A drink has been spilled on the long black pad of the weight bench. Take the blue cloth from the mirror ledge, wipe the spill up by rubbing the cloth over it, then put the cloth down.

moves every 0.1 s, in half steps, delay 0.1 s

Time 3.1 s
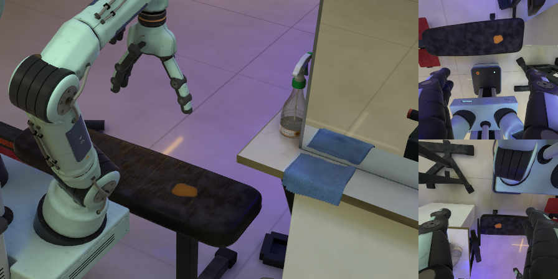C534 R480698589500600500413500549152t500408677i515590678m485590678e438655514 L465719689500600500587500451152t500592677i515409678m485409678e383653655

hold
R506502501t500504500i500497500m500497500 L497500500
R515504504t500507500i500493500m500493500 L494500499
R535510507t500509500i500490500m500490500 L490500500
R554518510t500510500i500490500m500490500 L486500501
R575526514t500509500i500490500m500490500 L477500499
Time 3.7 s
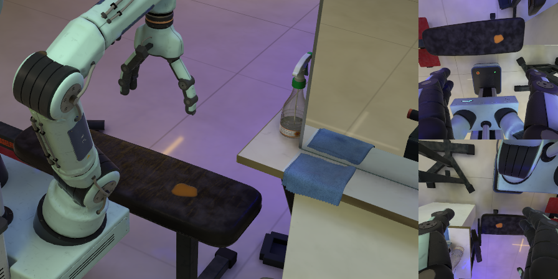C534 R485700590500600500413500549141t500417677i515581679m485581679e440654516 L463719689500600500587500451152t500592677i515409678m485409678e382652655

R589530516t500507499i500490499m500490499 L470500500
R598530517t500506499i500490499m500490499 L463500500
R600530518t500506500i500490500m500490500 L457498499
R602532517t500507500i500490500m500490500 L450498500
R603532518t500508500i500489500m500489500 L444500499
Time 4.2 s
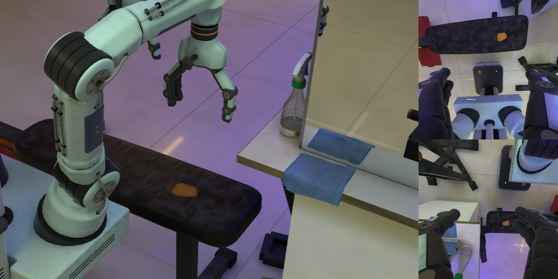C534 R510708594499600500413499549113t500429677i515565678m485565678e452649526 L454719689500600500587500451152t500592677i515409678m485409678e373649654

R601532519t500508500i500489500m500489500 L444500499
R600532518t500509500i500489500m500489500 L444500499
R602532517t500509500i500495500m500495500 L443500500
R600532518t500509500i500496500m500496500 L443500500
R600532518t500509500 L443498500
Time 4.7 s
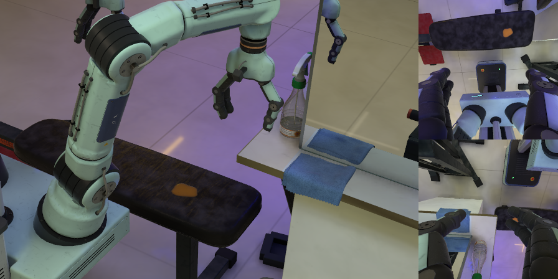C534 R537717599499600500413499549086t500442677i515551678m485551678e468646541 L439719689500600500587500451152t500592677i515409678m485409678e359645652

R601532519t500500501i500496500m500496500 L444498499
R600536518t500511499i500488499m500488499 L444500499
R600540518t500503500i500499500m500499500 L444500499
R598544517t500508499i500497500m500497500 L446500498
R595550517t500498500i500506500m500506500 L449498498
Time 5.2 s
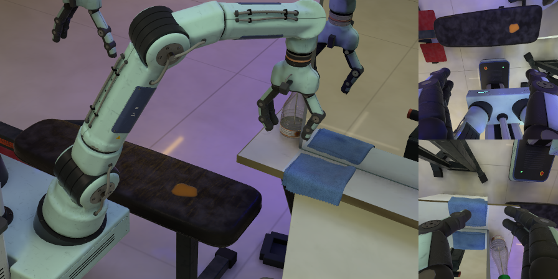C534 R564727604499600500413499549070t500452677i515544678m485544678e486649559 L424719689501600500587500451152t500592677i515409678m485409678e345644650

R586560516i500504500m500504500 L454500499
R578572514 L460500500
R557576510 L468500501
R536574505t500499500 L476500501
R517558502 L482500499
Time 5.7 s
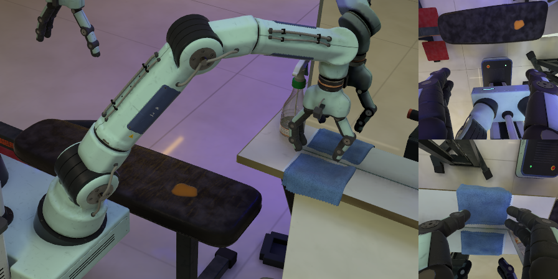C534 R583745607499600500413499549075t500451677i515548678m485548678e503659573 L413719689500600500587500451152t500592677i515409678m485409678e335644647

R506538501 L489498498
R501520502 L494498499
hold
hold
hold
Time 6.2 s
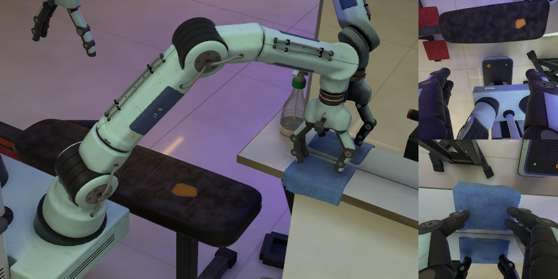C534 R585752608500600500413500549075t500450676i515548678m485548678e506661574 L411719688500600500587500451152t500592677i515409678m485409678e332644646

R497500500
R500506500
R500510500
R500512500
R500510500
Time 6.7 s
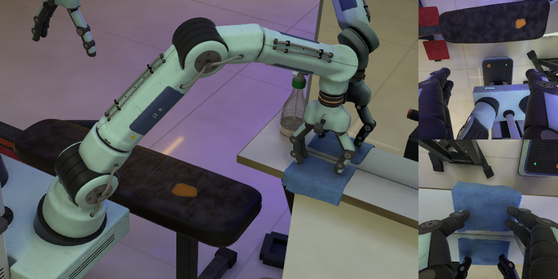C534 R585754608500600500413500549075t500450676i515548678m485548678e506661574 L411719688500600500587500451152t500592677i515409678m485409678e333644647

R500510500
R500512500
R500512500
R500510500
R500512500
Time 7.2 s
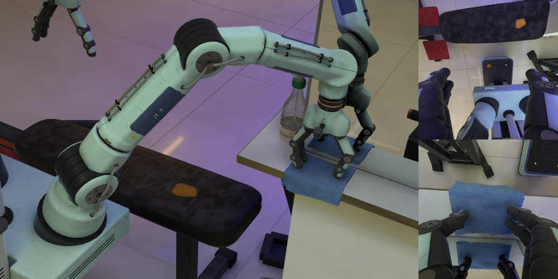C534 R585756608500600500413500549076t500450676i515548678m485548678e506662574 L411719688500600500587500451152t500592677i515409678m485409678e333644647

R500500500
R500498500
Ri500501501m500501501
hold
hold
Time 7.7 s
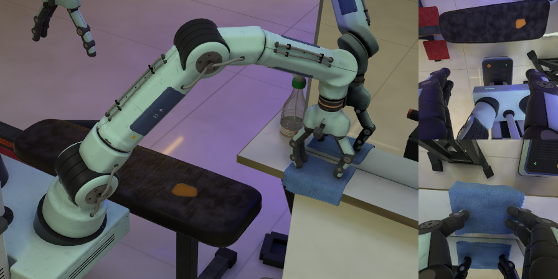C534 R585756607500600500413500549076t500450676i515549678m485549678e506662574 L411719688500600500587500451152t500592677i515409678m485409678e333644647

hold
Rt500503500i500497500m500497500
R500504500t500505500i500495500m500495500
Rt500505500
R500504500t500505500i500495500m500495500
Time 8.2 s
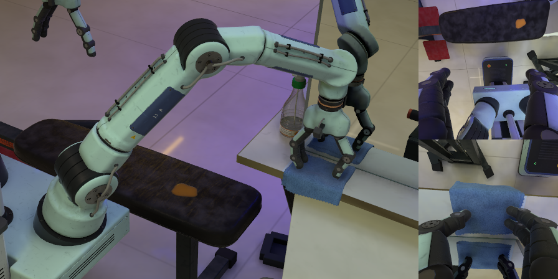C534 R585756608500600500413500549071t500453676i515546678m485546678e506662574 L411719688500600500587500451152t500592677i515409678m485409678e333644647

Rt500505500i500495500m500495500
Rt500505500i500495500m500495500
Rt500505500i500495500m500495500
R502506499t500505500i500495500m500495500
Rt500505500i500495500m500495500
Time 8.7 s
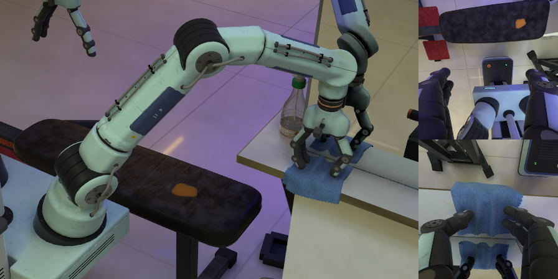C534 R585756608500600500413500549059t500460677i515541678m485540678e506662574 L411719688500600500587500451152t500592677i515409678m485409678e333644647

Rt500505500i500495500m500495500
R500504500t500505500i500495500m500495500
Rt500505500i500495500m500495500
R500506500t500505500i500495500m500495500
Rt500505500i500495500m500495500
